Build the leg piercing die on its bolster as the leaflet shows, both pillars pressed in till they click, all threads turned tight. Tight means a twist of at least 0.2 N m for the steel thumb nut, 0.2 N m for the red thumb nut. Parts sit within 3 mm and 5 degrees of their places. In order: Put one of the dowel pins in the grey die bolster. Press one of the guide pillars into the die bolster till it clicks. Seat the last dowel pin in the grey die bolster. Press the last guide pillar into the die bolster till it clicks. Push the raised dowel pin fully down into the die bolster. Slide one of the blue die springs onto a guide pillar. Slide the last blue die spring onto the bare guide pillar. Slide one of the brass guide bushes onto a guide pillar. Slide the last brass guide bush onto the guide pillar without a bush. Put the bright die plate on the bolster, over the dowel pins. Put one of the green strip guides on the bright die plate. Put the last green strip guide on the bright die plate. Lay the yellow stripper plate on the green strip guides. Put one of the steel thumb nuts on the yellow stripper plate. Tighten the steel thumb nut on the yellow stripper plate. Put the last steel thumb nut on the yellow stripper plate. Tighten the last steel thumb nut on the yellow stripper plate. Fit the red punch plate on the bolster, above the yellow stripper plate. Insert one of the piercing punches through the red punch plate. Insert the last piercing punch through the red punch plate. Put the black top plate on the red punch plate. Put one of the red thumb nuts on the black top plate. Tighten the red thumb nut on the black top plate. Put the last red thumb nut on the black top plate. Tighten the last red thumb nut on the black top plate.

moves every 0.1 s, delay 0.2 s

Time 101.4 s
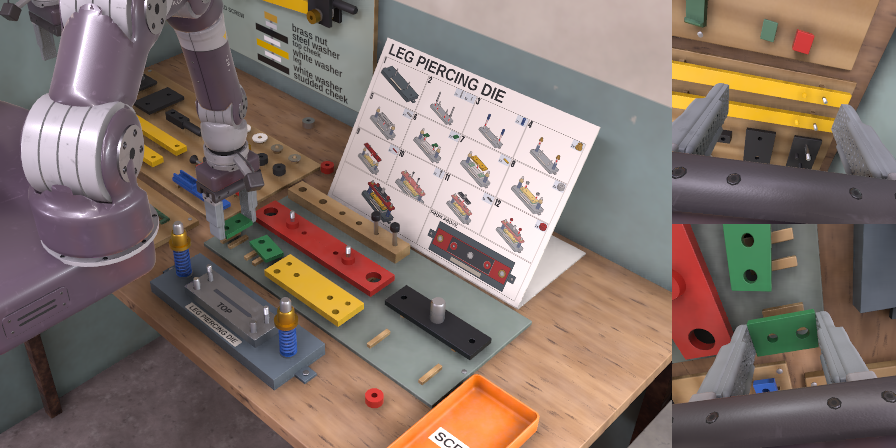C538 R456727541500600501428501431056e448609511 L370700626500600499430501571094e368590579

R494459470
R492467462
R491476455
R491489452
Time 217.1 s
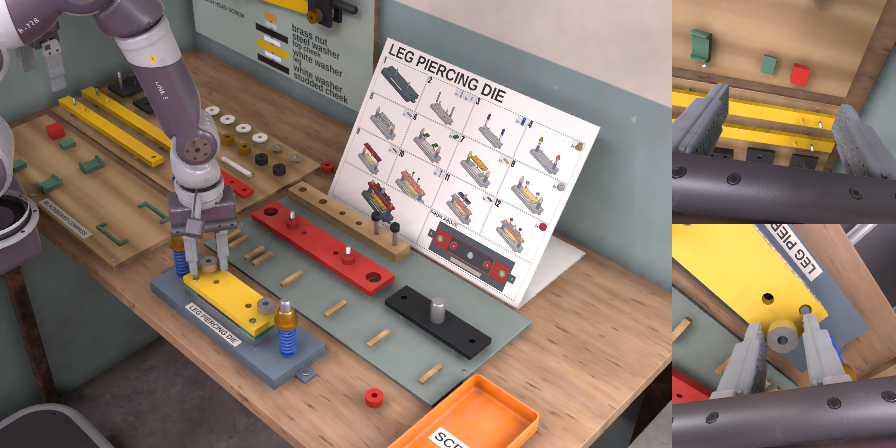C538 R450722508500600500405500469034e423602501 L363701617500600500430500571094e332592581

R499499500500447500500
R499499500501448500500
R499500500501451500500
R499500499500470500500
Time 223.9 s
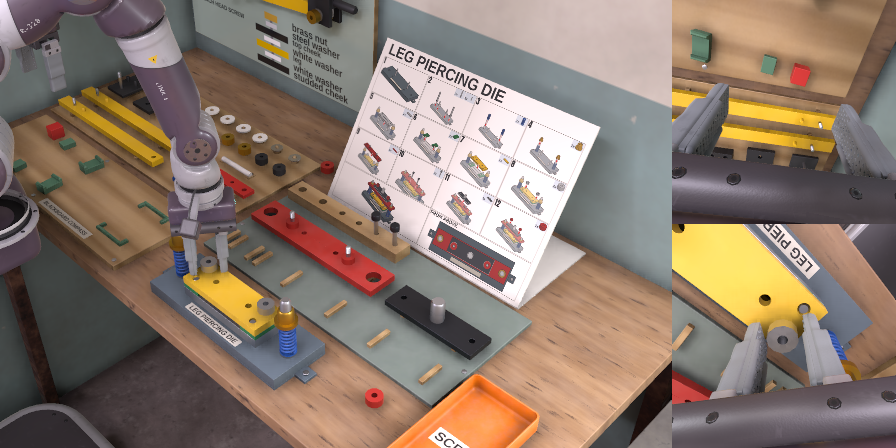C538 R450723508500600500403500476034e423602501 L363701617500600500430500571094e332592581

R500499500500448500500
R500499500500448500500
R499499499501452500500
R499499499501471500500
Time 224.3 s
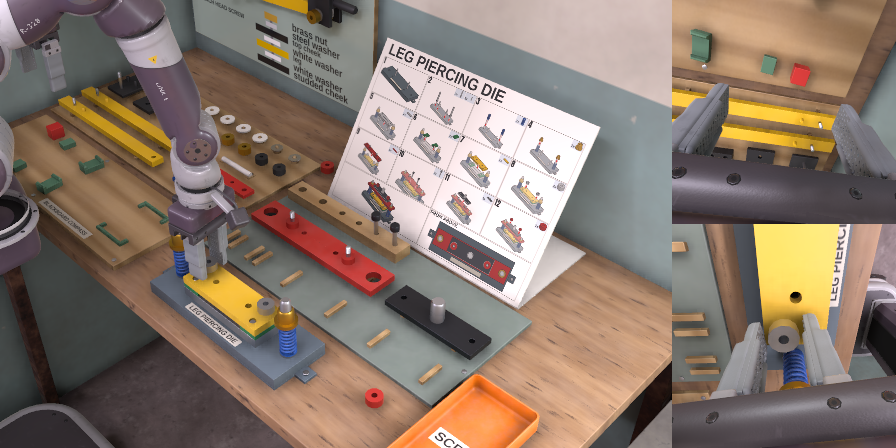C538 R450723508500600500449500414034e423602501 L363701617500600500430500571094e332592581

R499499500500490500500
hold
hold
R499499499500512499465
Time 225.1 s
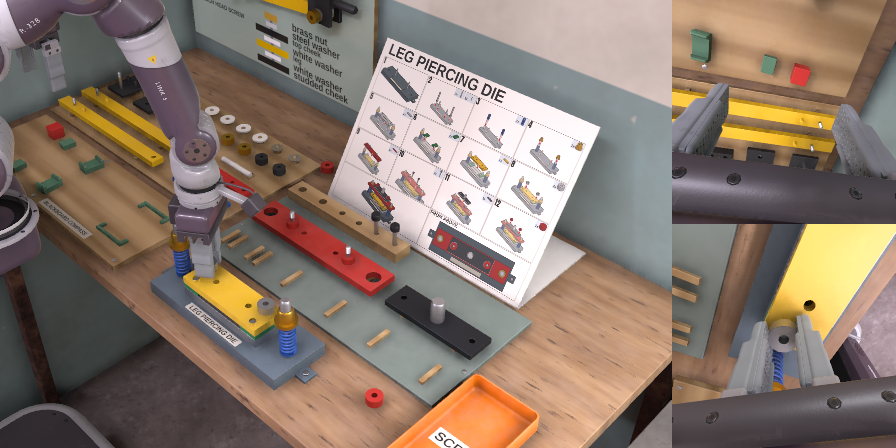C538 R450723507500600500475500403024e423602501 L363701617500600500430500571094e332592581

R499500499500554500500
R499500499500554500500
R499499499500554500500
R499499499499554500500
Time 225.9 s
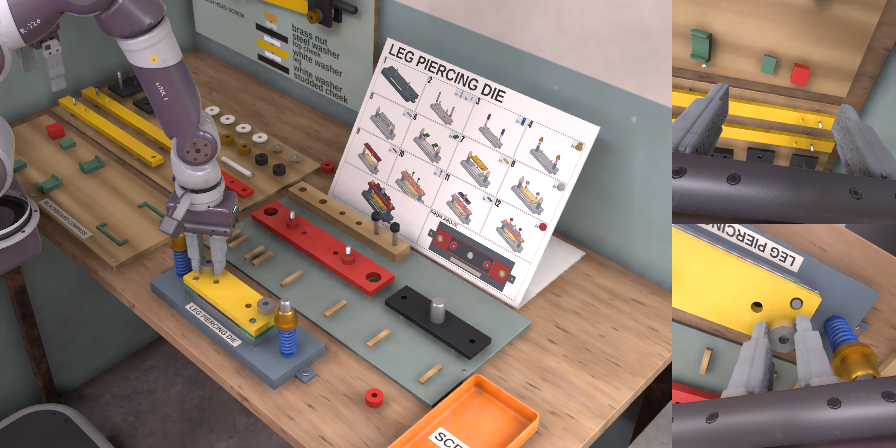C538 R450723508500600500404500529023e423602501 L363701617500600500430500571094e332592581

R498500499500554500500
R498499500499554500500
R498499500499553500500
R498499500500553500500
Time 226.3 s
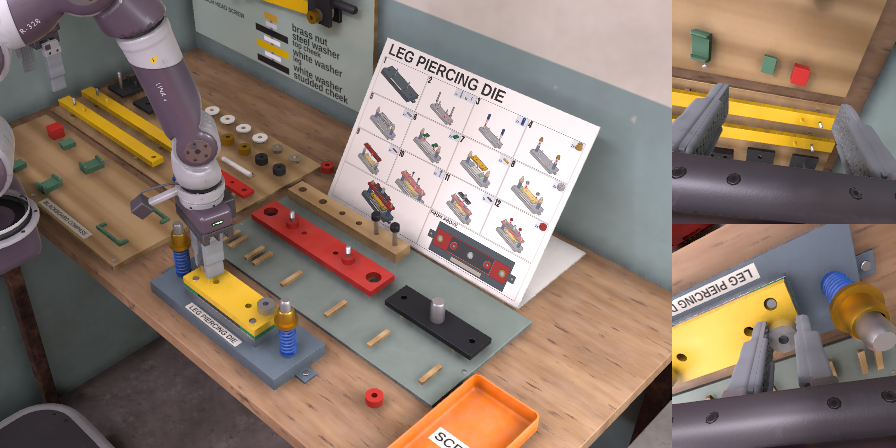C538 R451723507500600500456500590023e423602501 L363701617500600500430500571094e332592581

R498499500500554500500
R498499500500554500500
R498500500500554500500
R498500500500555500500
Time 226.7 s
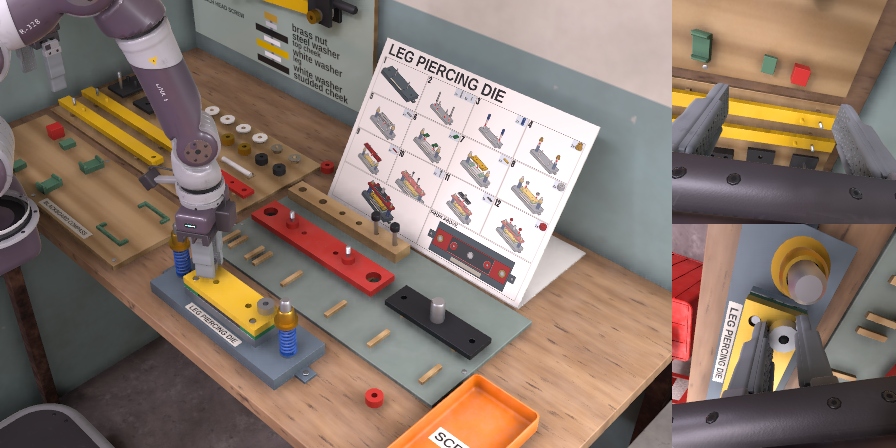C538 R451723507500600500536500593023e423602501 L363701617500600500430500571094e332592581

R498499500500556500500
R499499500500556500500
R499499499499555500500
R499500499499554500500
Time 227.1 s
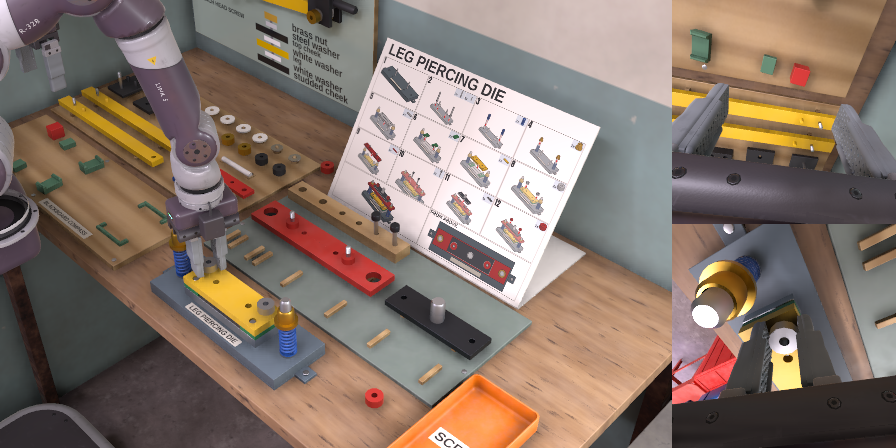C538 R450723508500600500593500538025e423602501 L363701617500600500430500571094e332592581

R498500499500551500500
R498499500500532500500
R498499500500511500500
hold
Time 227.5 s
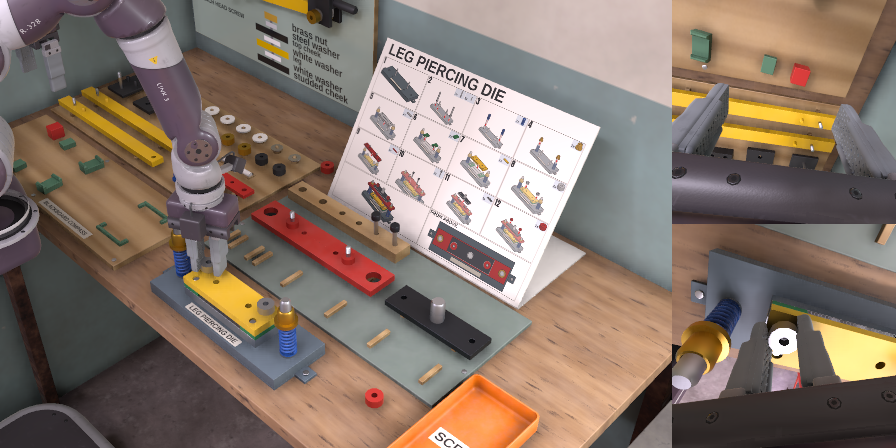C538 R450723507500600500591500459025e423602501 L363701617500600500430500571094e332592581

R498499500500500500500
hold
hold
R498499500500517500500
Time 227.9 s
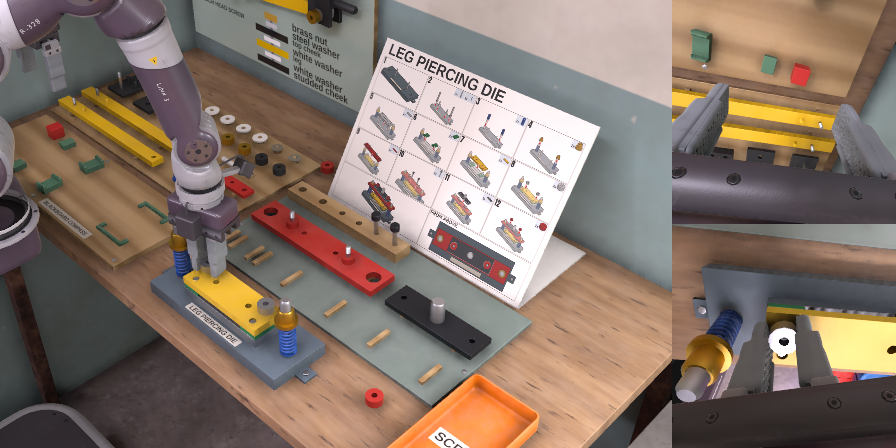C538 R450723507500600500586500450023e423602501 L363701617500600500430500571094e332592581

R498499500500533500500
R498499499500525500500
R498499499500510500500
hold
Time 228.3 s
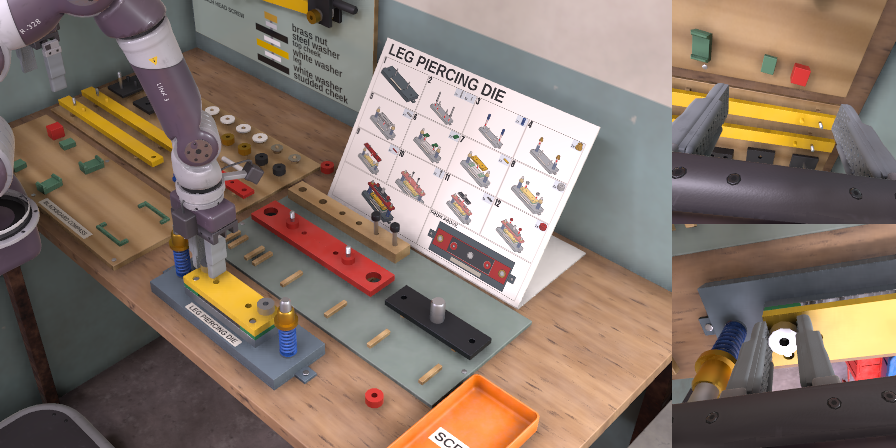C538 R450723508500600500569500428025e423602501 L363701617500600500430500571094e332592581

hold
R498499500500501500512
hold
hold
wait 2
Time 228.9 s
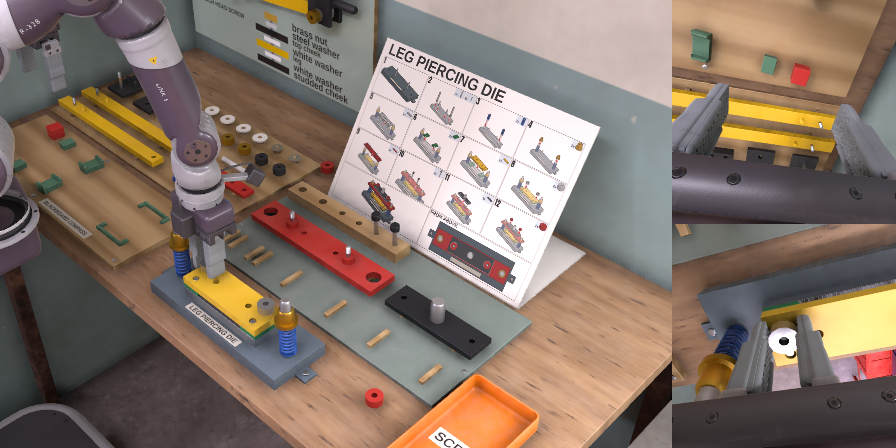C538 R450723507500600500566500425024e423602501 L363701617500600500430500571094e332592581

hold
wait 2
R500489500500499500500
R500479500500497500500
R504477502500490500500
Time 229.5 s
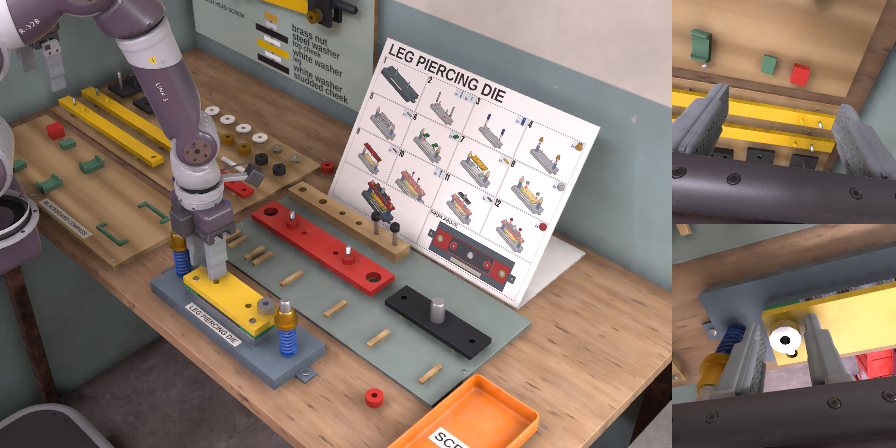C538 R450723508500600500566500425036e423602501 L363701617500600500430500571094e332592581

R508481505500484500500
R514487509500482500500
R517492511500481500500
R518496511500481500500
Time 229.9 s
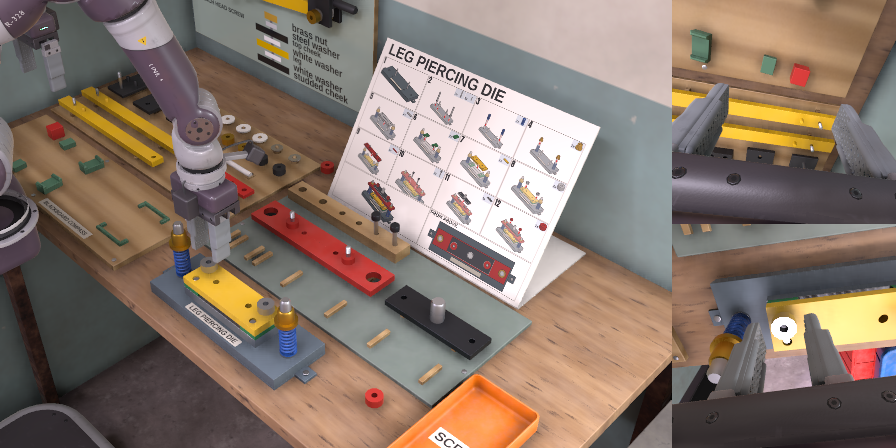C538 R452714509500600500576500435036e418597500 L363701617500600500430500571094e332592581

R519498511500481500500
R519500511500481500500
R518502511500481500500
R518502512501481500500
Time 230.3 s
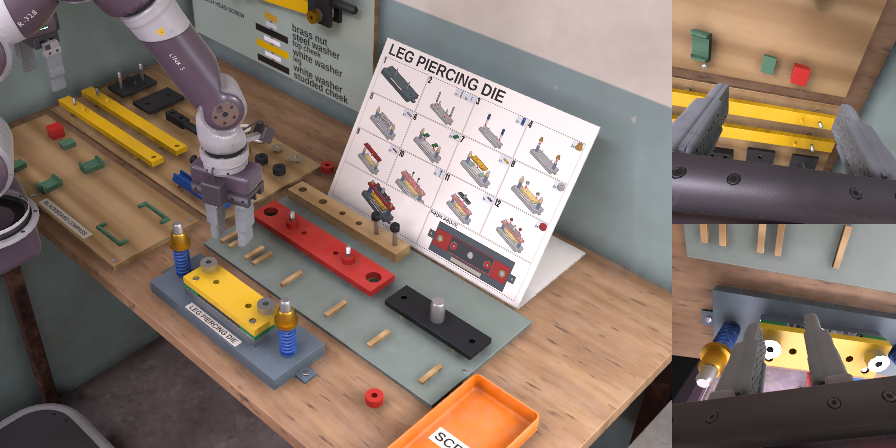C538 R461712514500600500592500460036e421599503 L363701617500600500430500571094e332592581

R519503512501481500500
R518504511500482500500
R518504511500482499500
R518505511501481499500
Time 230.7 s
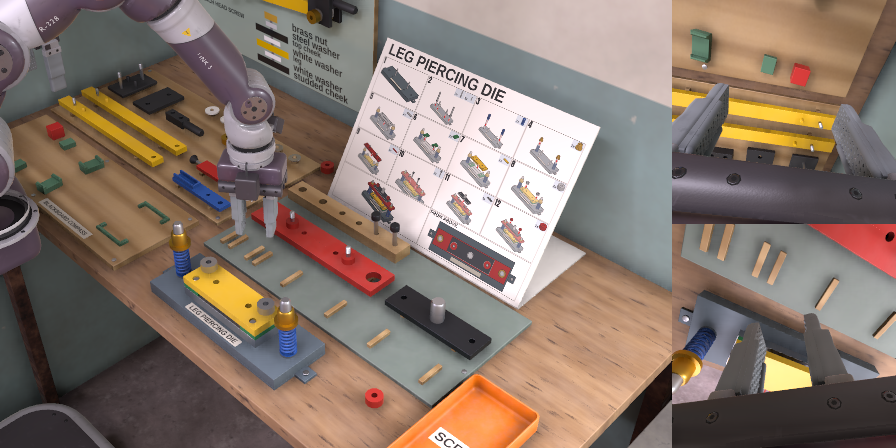C538 R469714519499600500599501489036e427603506 L363701617500600500430500571094e332592581

R517506511501481500500
R517507511500481500500
R518507511500481499500
R517507511501482499500
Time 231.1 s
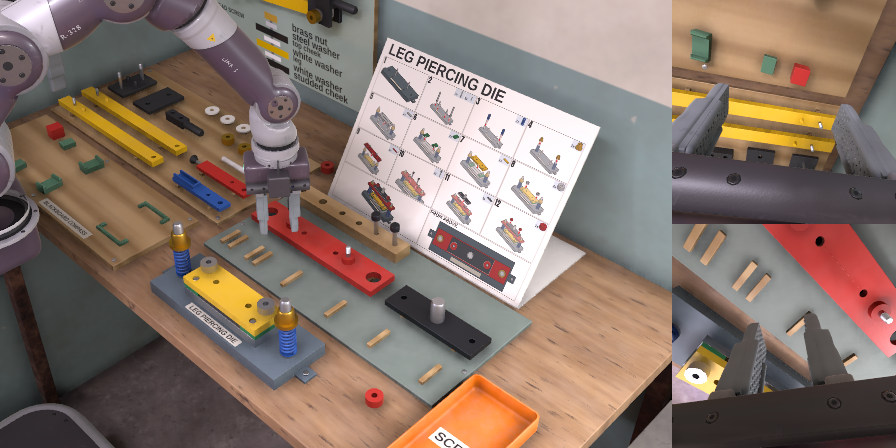C538 R478716524499600500598501517036e433609509 L363701617500600500430500571094e332592580

R517508511501482499500
R516510510500481500500
R515511509500481500500
R513513508501482499500
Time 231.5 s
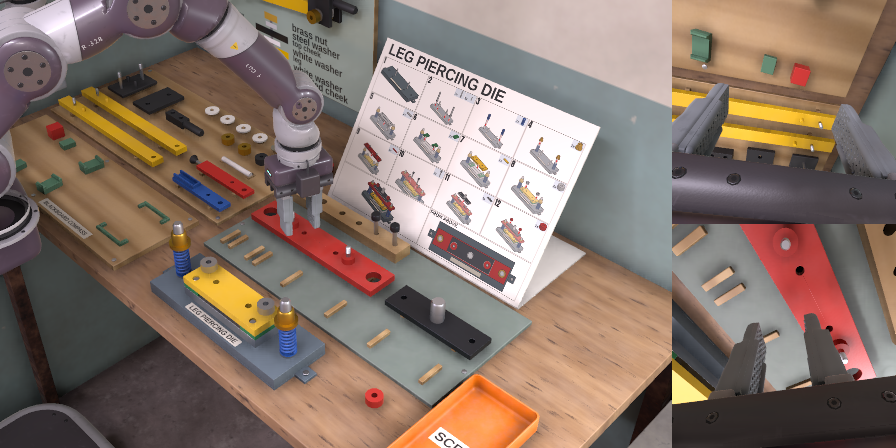C538 R486720529500600500589500545036e438615512 L363701617500600500430500571094e332592580

R510513506501484499500
R505507503500491499500
R501501501
hold
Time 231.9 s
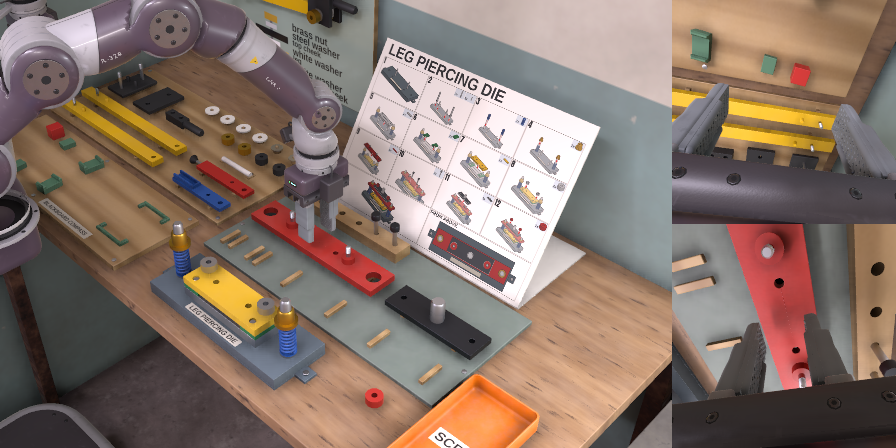C538 R492726533499600500574501568036e443623515 L363701617500600500430500571094e332592580

hold
R499499500500500500535
hold
hold
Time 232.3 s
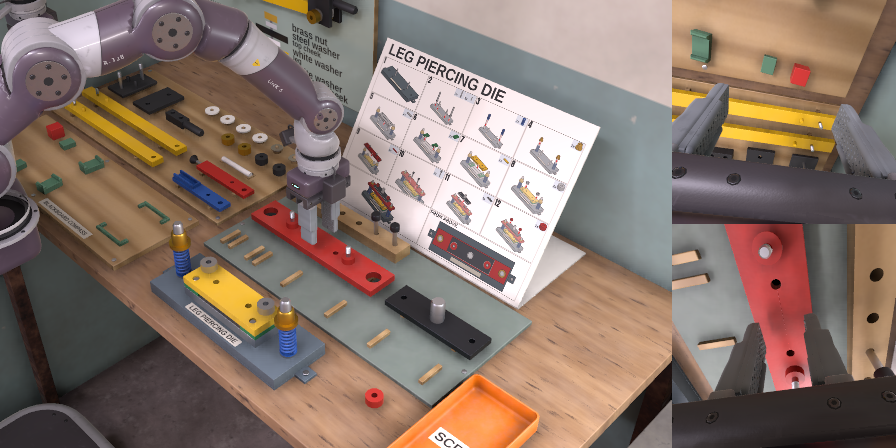C538 R492727533500600500572500569036e443624515 L363701617500600500430500571094e332592580

hold
R499503499
R499511499
R499515500
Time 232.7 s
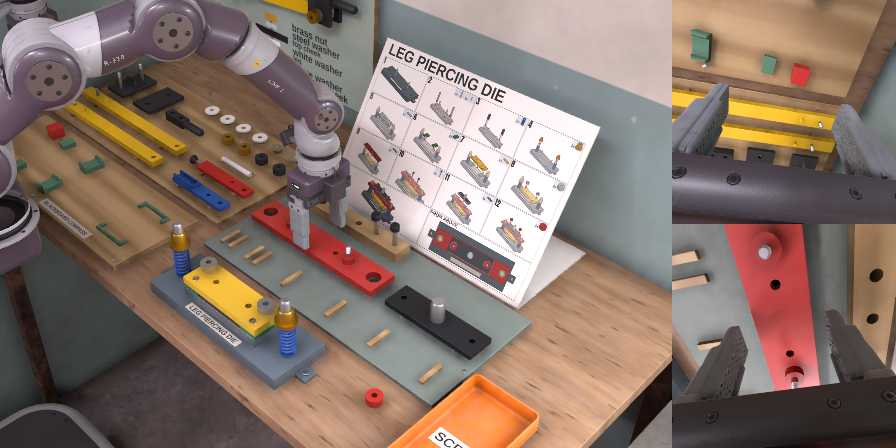C538 R492727533500600500572500569071e443624515 L363701617500600500430500571094e332592580

R499514500
R499509500
hold
hold
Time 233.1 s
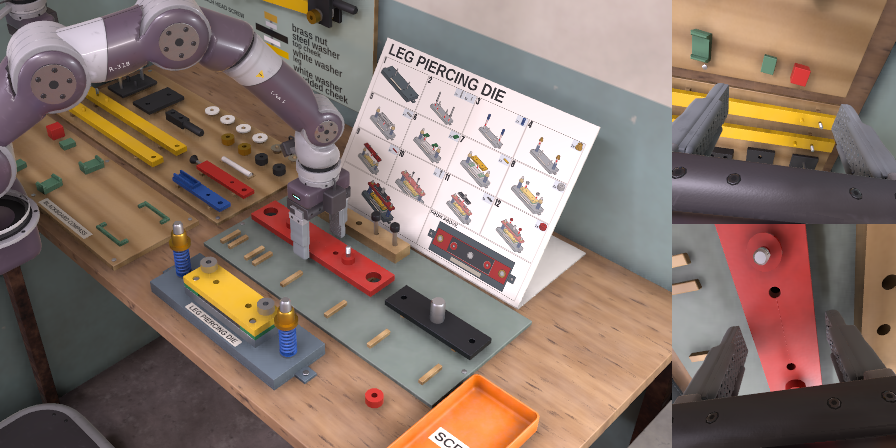C538 R492733533500600499572501569071e445628516 L363701617500600500430500571094e332592580

hold
R499499499501500500460
R499499499501500500460
R499499500500500500460
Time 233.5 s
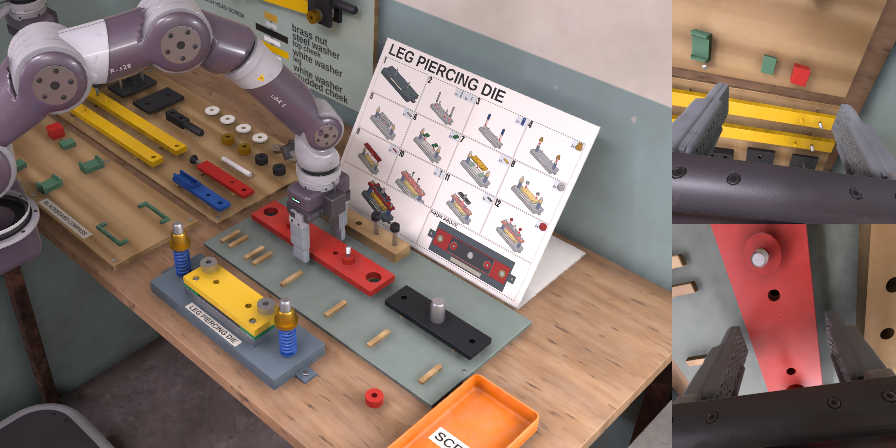C538 R492733533500600500572500569071e445628516 L363701617500600500430500571094e332592580

R499499500500500500490
R499499500500500500490
R499499500500500500490
hold
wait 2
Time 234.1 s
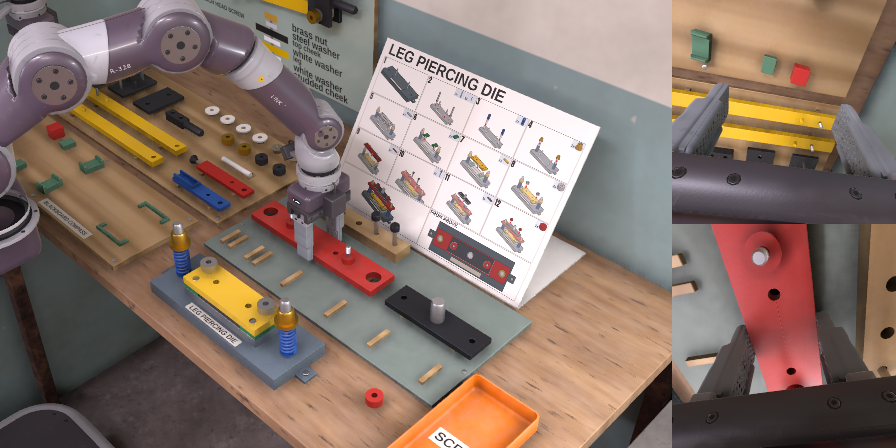C538 R492733533500600500572500569055e445628515 L363701617500600500430500571094e332592580

hold
R499487500
R498473498
R494460492
R486452483
R480453475
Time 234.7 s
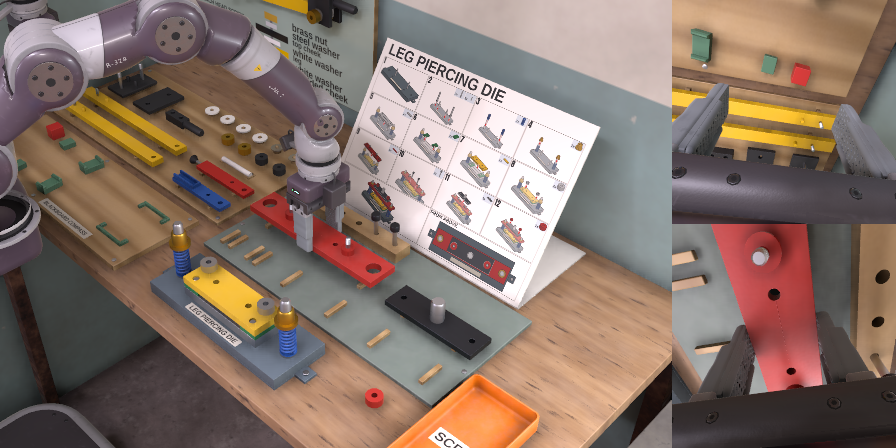C538 R492727532500600500572500569055e443625515 L363701617500600500430500571094e332592580

R476459469
R474465466
R472468464
R471474463
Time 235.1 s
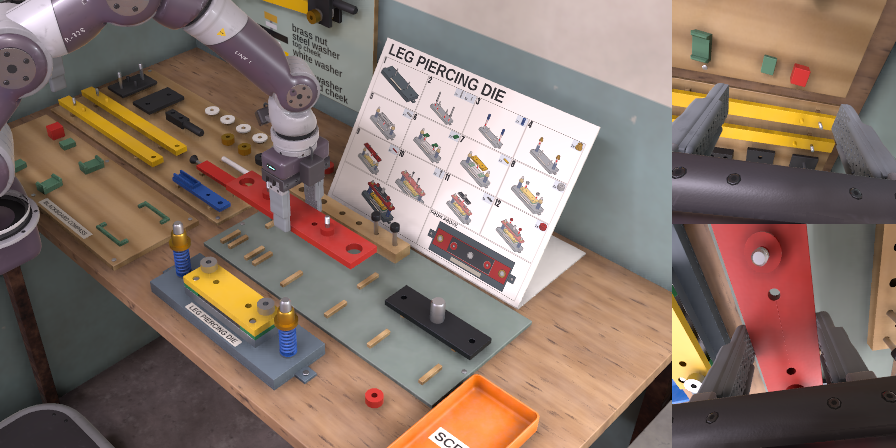C538 R483709521501600501572499570055e433608507 L363701617500600500430500571094e332592580

R473480465
R479490473
R486499482
R493501491
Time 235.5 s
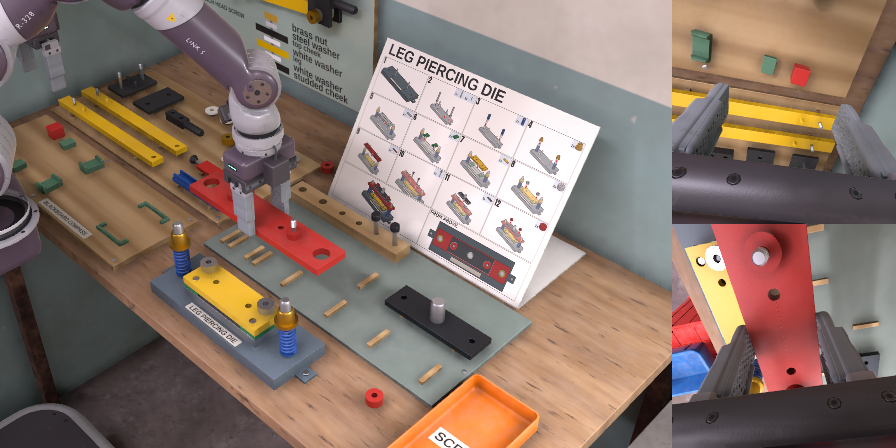C538 R471700506501600501572499570055e421597498 L363701617500600500430500571094e332592581

hold
hold
hold
hold
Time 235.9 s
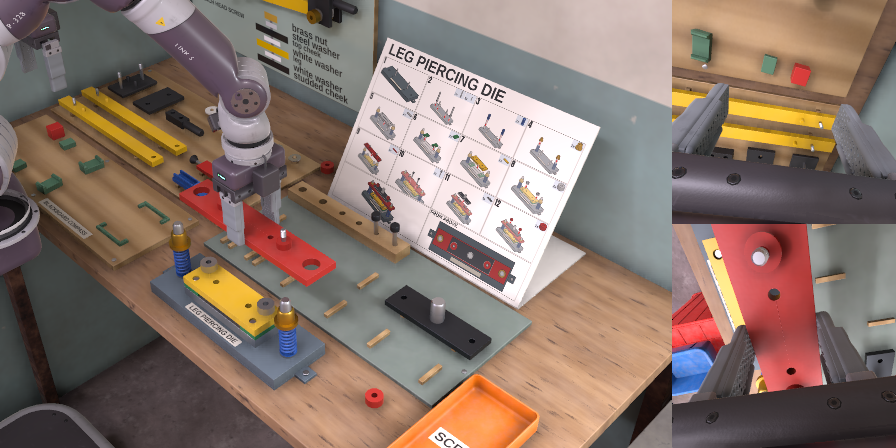C538 R469701503500600500572500569055e419595496 L363701617500600500430500571094e332592581

hold
R493498494
R487499488
R483499484
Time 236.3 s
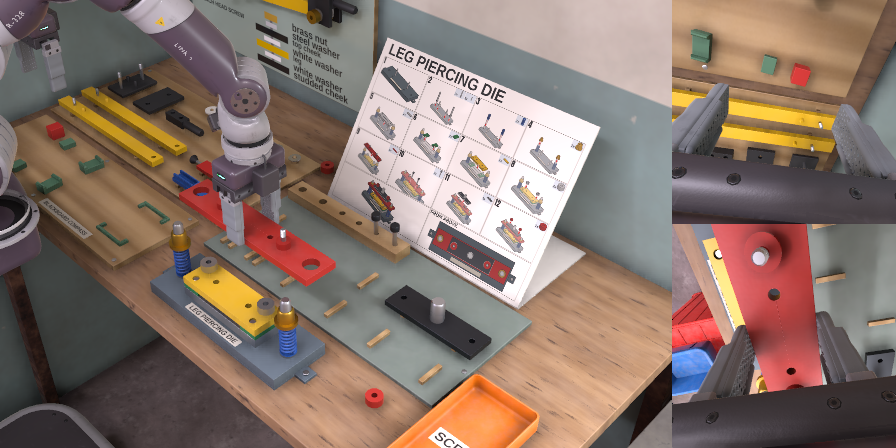C538 R469701502500600500572500569055e419595496 L363701617500600500430500571094e332592581

R482500484
R486502487
R489504490
R493505494
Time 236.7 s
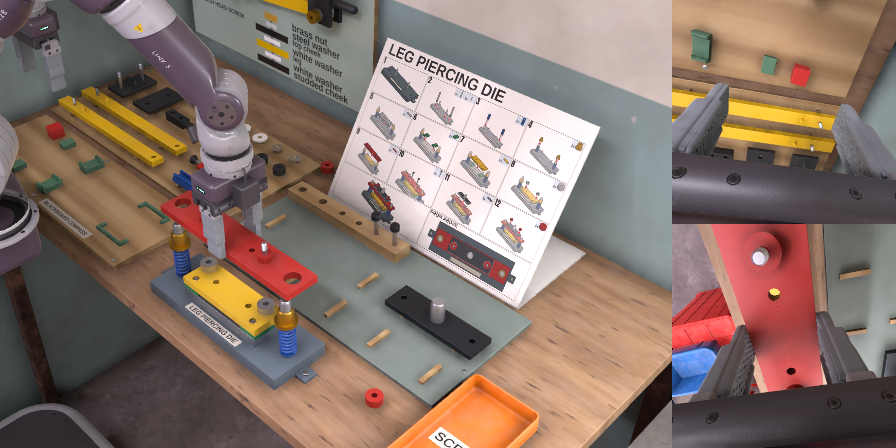C538 R462702496500600500572499569055e415594493 L363701617500600500430500571094e332592581

R497506498
R499507500
R499507500
R498508500
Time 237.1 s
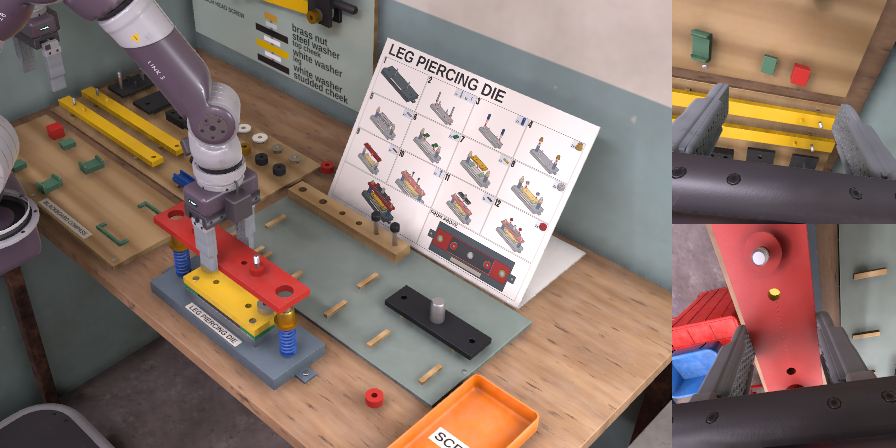C538 R460706494500600500572500569055e416594492 L363701617500600500430500571094e332592581

R499510500
R499511500
R498511500
R498508500
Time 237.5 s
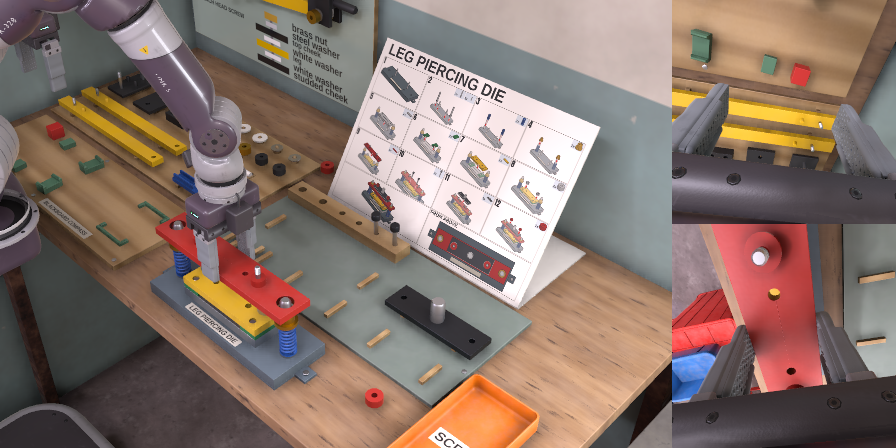C538 R460711494500600500572500569055e419597492 L363701617500600500430500571094e332592581

R499505500
R499501499
hold
hold
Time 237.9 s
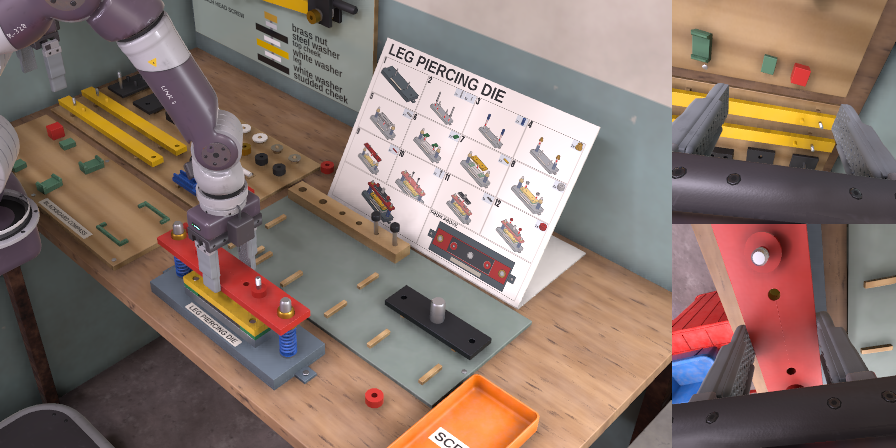C538 R460715494500600500572500569055e422600492 L363701617500600500430500571094e332592581

hold
R499500500500500500511
hold
hold
hold
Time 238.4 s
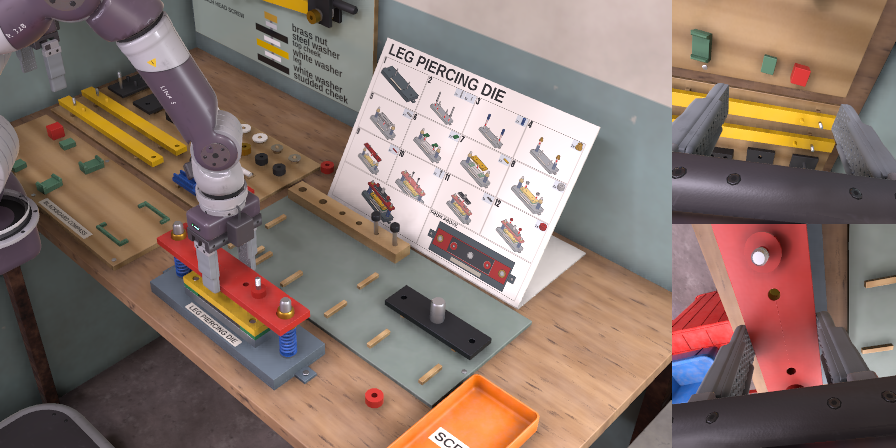C538 R460715493500600500572500569066e422600492 L363701617500600500430500571094e332592581

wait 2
R499490500
R499481500
R499478500
R499481499
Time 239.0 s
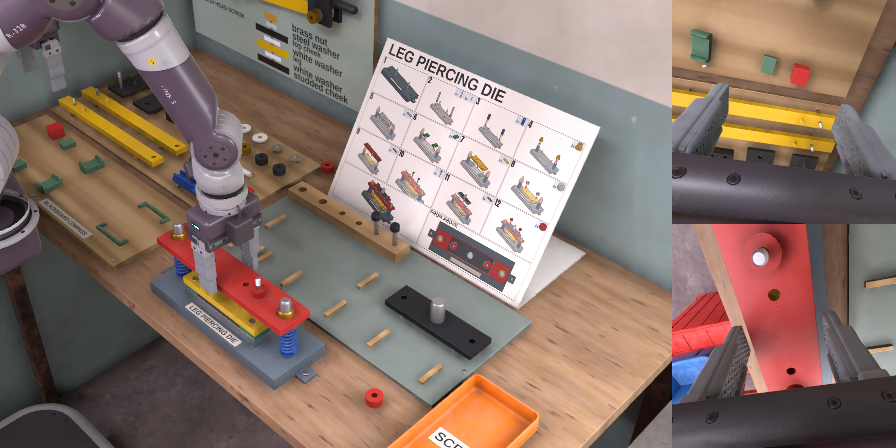C538 R460714494500600500572500569066e422599492 L363701617500600500430500571094e332592581

R499489499
hold
hold
B500499500
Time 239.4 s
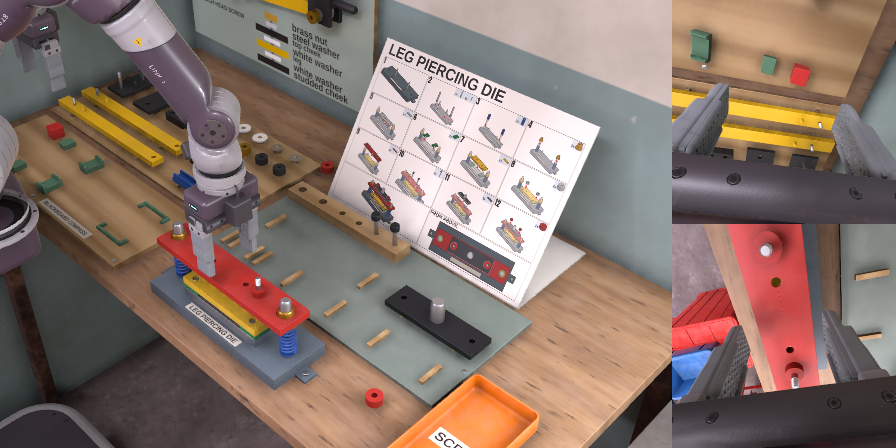C538 R460707493500600500572500569066e417595492 L363701617500600500430500571094e332592581

B501492500
B502479500
B504465500
B505454500
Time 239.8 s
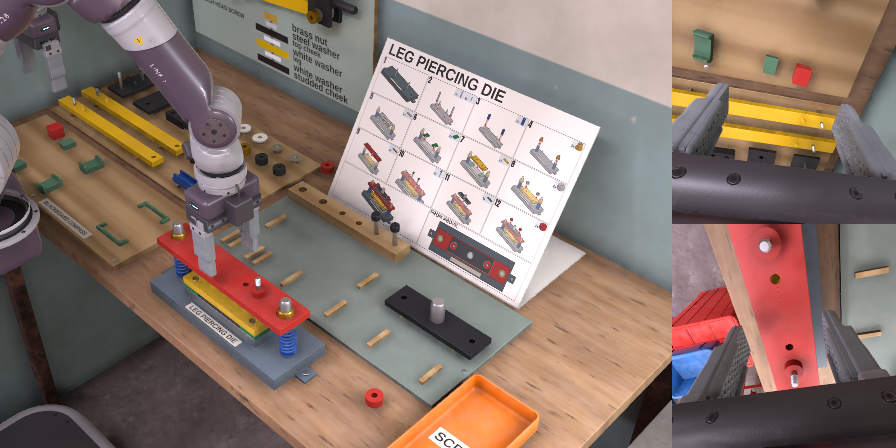C538 R461706493500600500572500569066e418595491 L364701616500600500430500571094e333592580

B506446500
B506443500
B506445500
B506451500
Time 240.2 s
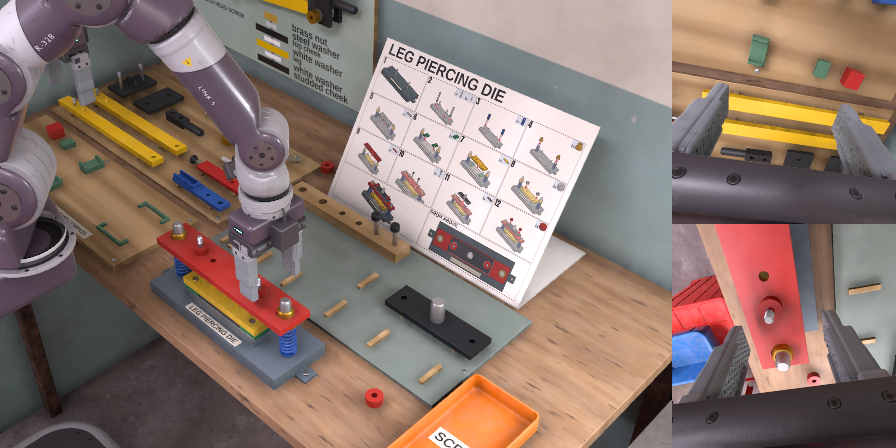C538 R478707478500600500572500569066e433595479 L381701602500600500430500571094e348592567

B505460501
R497498502 B503473501
B501488500
hold
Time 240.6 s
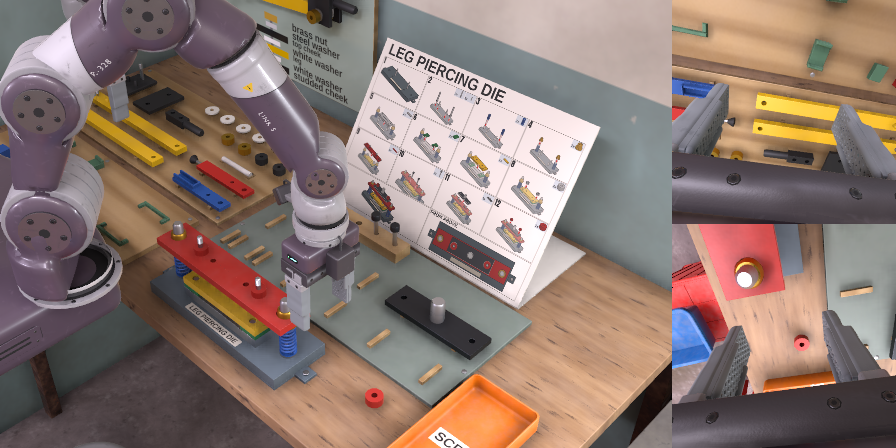C538 R495707466500600500572500569066e450595465 L397701589500600500430499571094e365592554

hold
hold
hold
hold
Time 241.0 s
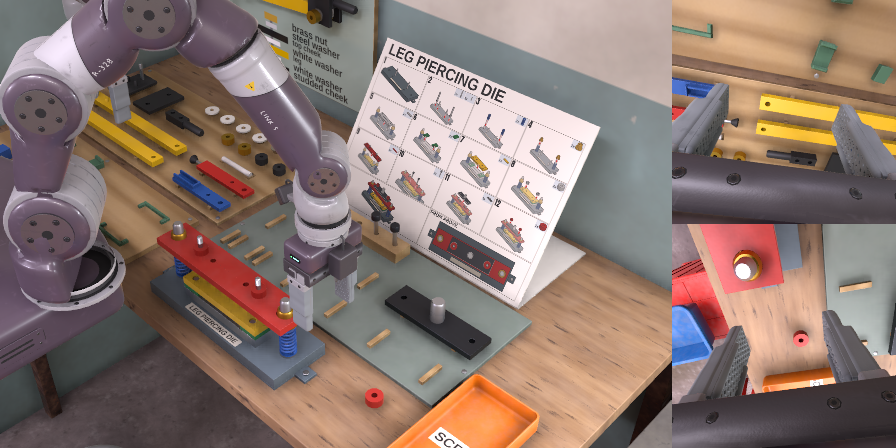C538 R494706466500600500572500569066e452595464 L397701589500600500430500571094e367592552

hold
hold
hold
hold
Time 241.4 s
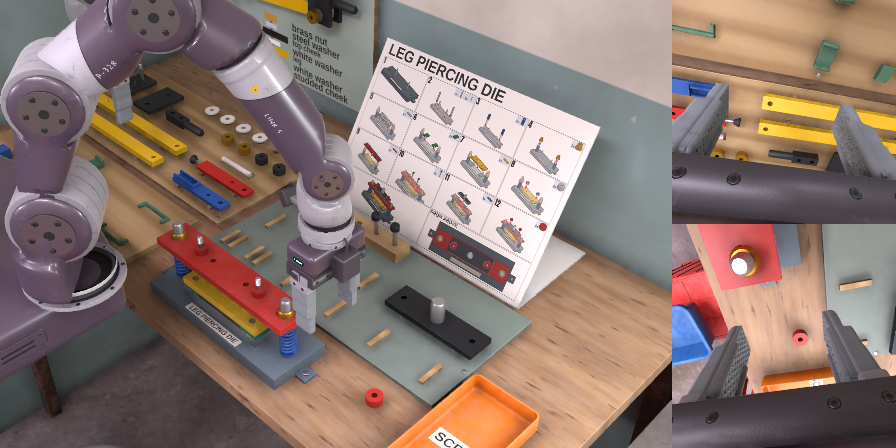C538 R495707465500600500572500569066e452595463 L398701588500600500430500571094e367592552

R504499511500500500463
R510498524
R514500537
R518503545
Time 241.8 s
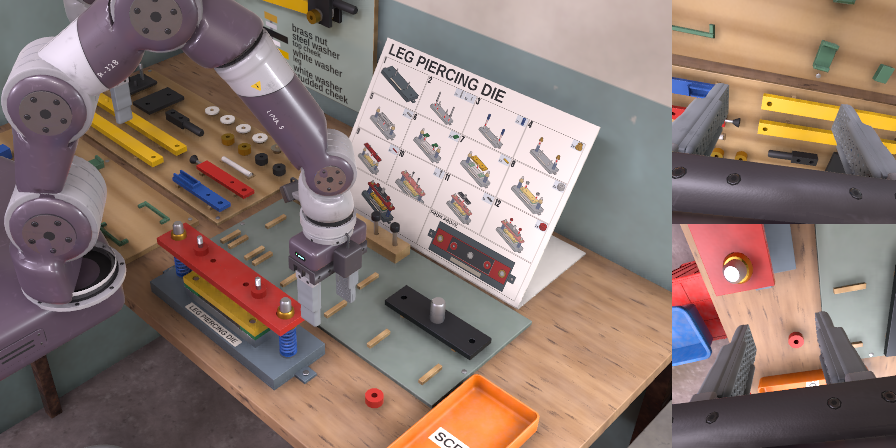C538 R497707468500600500572500569039e453595464 L398701588500600500430500571094e367592552

R520504549
R520505550
R520505550
R520505550
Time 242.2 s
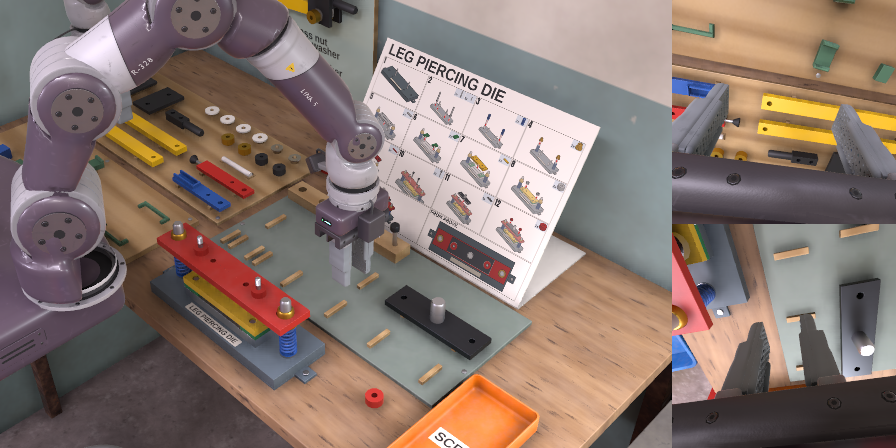C538 R505708488499600499572501569029e459600474 L398701588500600500430500571094e367592552

R520506551501500499500
R519507550
R519508549
R519508546
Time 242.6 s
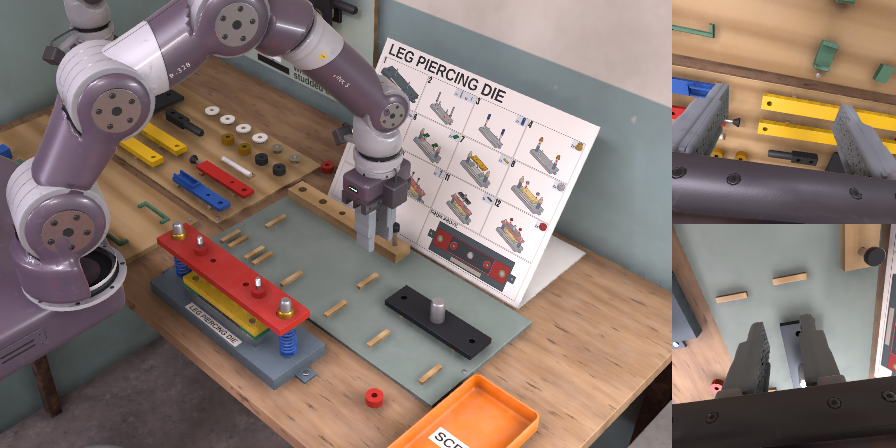C538 R514711511499600499572501569029e466608486 L398701588500600500430500571094e367592552

R515508537
R510507526
R505503513
R501500504
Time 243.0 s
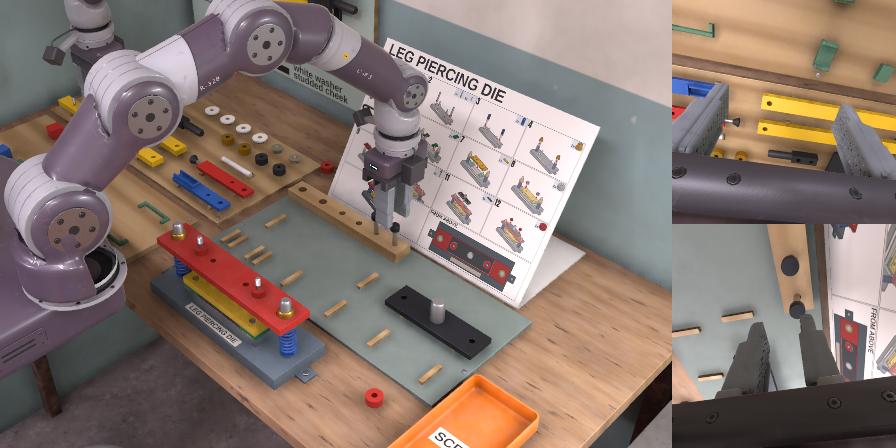C538 R522715528499600499572501569029e471620497 L398701588500600500430500571094e367592552

hold
hold
R500508499
R500516499
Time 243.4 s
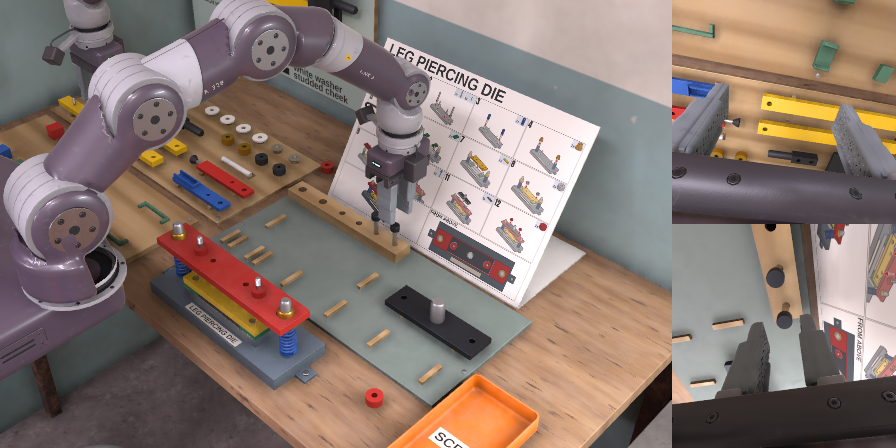C538 R523715531500600500572500569029e472623499 L398701588500600500430500571094e367592552

R500515499
R499511499500500499500
R499505499
hold
